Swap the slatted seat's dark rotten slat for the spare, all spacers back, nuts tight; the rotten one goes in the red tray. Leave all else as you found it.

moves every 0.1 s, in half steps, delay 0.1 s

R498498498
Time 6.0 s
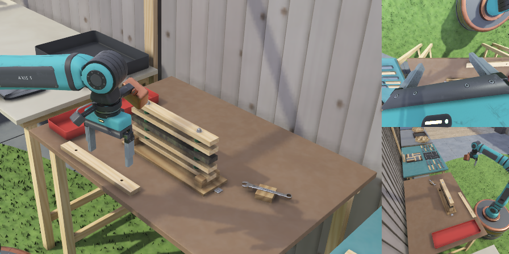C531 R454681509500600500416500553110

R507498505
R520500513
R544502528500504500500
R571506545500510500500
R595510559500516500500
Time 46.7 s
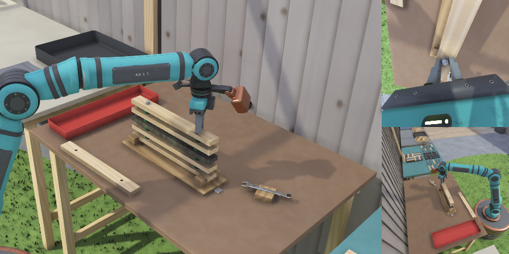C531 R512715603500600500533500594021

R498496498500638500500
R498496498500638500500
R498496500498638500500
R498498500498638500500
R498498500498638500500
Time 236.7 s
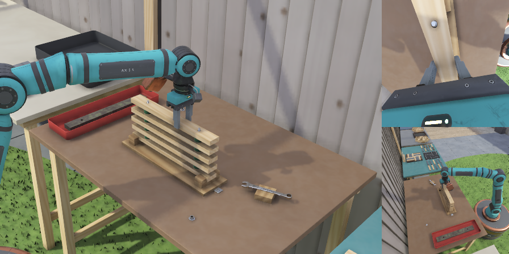C531 R498719616500600500429500429043

hold
hold
R498498498500500500519
hold
hold
hold
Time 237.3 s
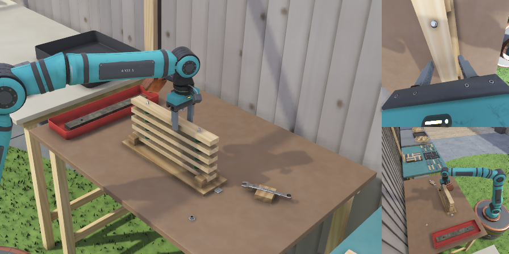C531 R498720616500600500429500429062

hold
hold
R496480501
R497464505
R497450523
R497448549
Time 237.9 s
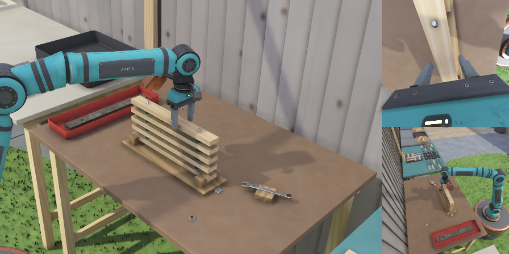C531 R498715617500600500429500429062

R496462585
R496478614
R493494634
R493504640
R494510642
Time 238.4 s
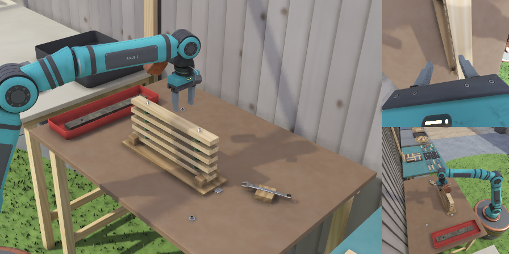C531 R498711640500600500429500429062

R493514640
R493516640
R493518640502500500462
R493522640
R493526640
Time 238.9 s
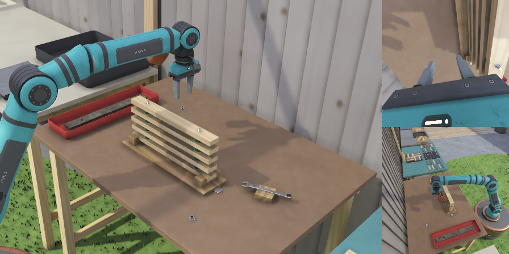C531 R498715666500600500429500429042

R493530638
R493534636
R493540634
R494546632
R494554630
